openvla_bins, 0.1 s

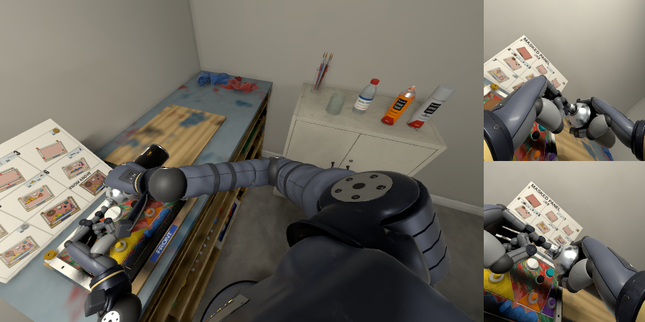R -323 89 487, -42 44 79, -83 -54 -15, 32, tips 10 23 122, 20 75 124, 4 65 124, -12 71 121, -28 102 103. L -334 122 425, 1 -81 58, 97 15 20, 0, tips 21 -44 80, 17 -47 124, 6 -43 75, -10 -40 66, -22 -39 60. Base. Head -40 49. Camera 1498, 0 -66 -75

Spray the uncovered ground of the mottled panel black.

130 123 132 128 128 128 44 128 128 128 128 128 128 128 128 128 128 128 128 128 128 128 131 124 132 128 128 128 0 128 128 128 128 127 129 128 128 128 128 128 128 128 128 128 128 128 128 128 128
